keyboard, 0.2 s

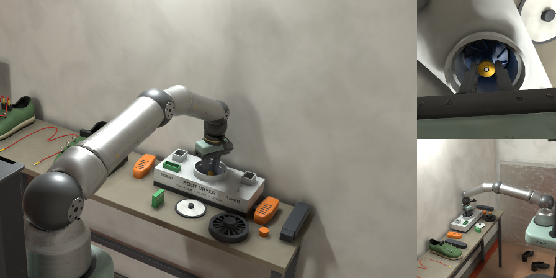R 94 903 1489, 0 100 0, -82 0 -57, 26. Base. Camera 975, 5 46 89, 100 -10 0

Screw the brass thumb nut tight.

> x26
